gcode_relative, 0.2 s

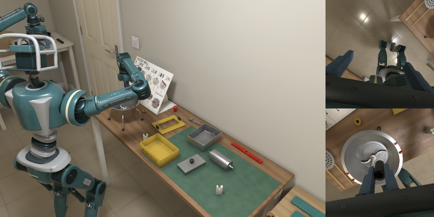R 422 -281 239, 0 0 -100, -70 -71 1, 20. L 341 241 484, 0 0 -100, 0 -100 0, 110. Base. Camera -796 -984 1020, 78 30 -55, 36 -93 0

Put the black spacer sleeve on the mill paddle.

T1 G91 G1 X4.9 Y24.2 Z-3.3 A-0.1 B-0.3 C0.4 S0.0
